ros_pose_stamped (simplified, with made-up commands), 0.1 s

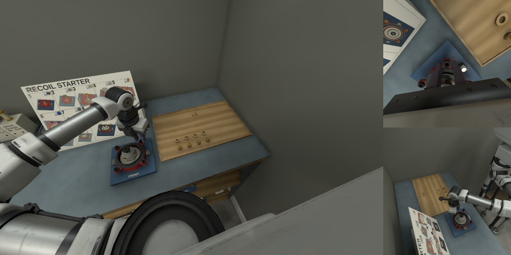R 653 80 77, 1 0 -100, -49 -87 0, 25. Base. Camera 243 -25 574, 61 -21 -76, -32 -95 0
pose: {position: {x: 0.6531, y: 0.0798, z: 0.0775}, orientation: {x: -0.967, y: 0.256, z: -0.007, w: 0.000}}
gripper: {position: 0.0246}
base: {forward: 0.0000, left: 0.0000, turn_left: 0.000}

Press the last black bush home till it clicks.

pose: {position: {x: 0.6532, y: 0.0800, z: 0.0773}, orientation: {x: -0.967, y: 0.256, z: -0.007, w: 0.000}}
gripper: {position: 0.0126}
base: {forward: 0.0001, left: 0.0000, turn_left: 0.000}
